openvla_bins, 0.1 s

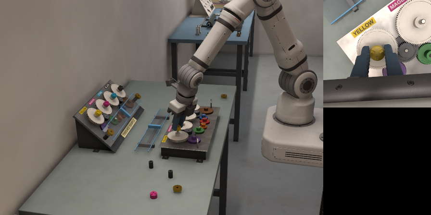R 60 68 1599, -18 79 58, 69 -32 65, 23. Base. Camera 823, -3 -91 -41

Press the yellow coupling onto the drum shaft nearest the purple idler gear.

128 129 128 128 128 128 1 128 128 128
